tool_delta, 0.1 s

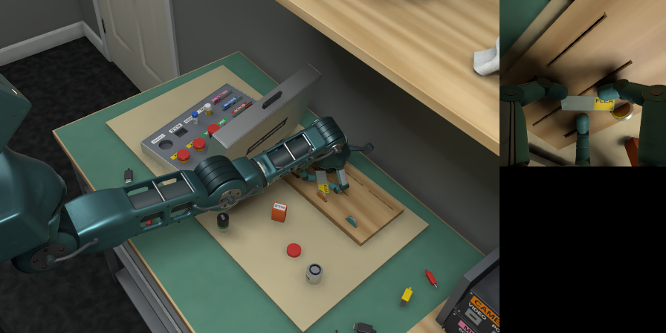R 208 1016 863, -1 100 2, -47 1 -88, 44, tips 0 -31 137, 26 15 136, -26 15 136. Base. Camera 1900, 1 75 67, 100 -1 0

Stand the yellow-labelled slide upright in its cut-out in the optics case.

R500500503500500500501t500501500i500500500m498501502 B500500500
